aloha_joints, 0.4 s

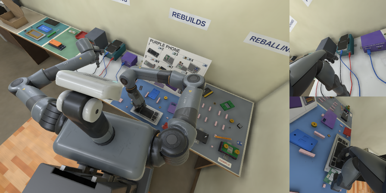R joints 83 30 -89 93 -83 95 17, 379 18 37, 5 23 -97, -48 -85 -23, 23, tips 17 19 108, 26 73 109, 6 44 75, -13 40 67. L joints 24 77 -26 118 47 -76 65, 580 360 142, -1 0 -100, -93 -37 1, 96, tips 17 13 122, 29 -106 123, 6 -107 125, -18 -107 121. Torso joints 622. Base. Camera -36 -150 843, 51 14 -85, 28 -96 1
[0.427, 1.351, -0.458, 2.062, 0.824, -1.323, 1.136, 1.00, 0.017, 0.013, 0.122, 0.029, -0.106, 0.123, 0.006, -0.107, 0.125, -0.018, -0.107, 0.121, 1.454, 0.520, -1.550, 1.625, -1.444, 1.652, 0.289, 0.24, 0.017, 0.019, 0.108, 0.026, 0.073, 0.109, 0.006, 0.044, 0.075, -0.013, 0.040, 0.067, 0.622, 0.000, 0.000, 0.000]

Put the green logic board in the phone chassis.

[0.426, 1.352, -0.456, 2.063, 0.827, -1.322, 1.136, 1.00, 0.017, 0.013, 0.122, 0.029, -0.106, 0.123, 0.006, -0.107, 0.125, -0.018, -0.107, 0.121, 1.653, 0.311, -1.714, 1.555, -1.517, 1.762, -0.067, 0.24, 0.017, 0.020, 0.108, 0.027, 0.073, 0.109, 0.006, 0.044, 0.075, -0.013, 0.040, 0.066, 0.621, 0.000, 0.000, 0.000]
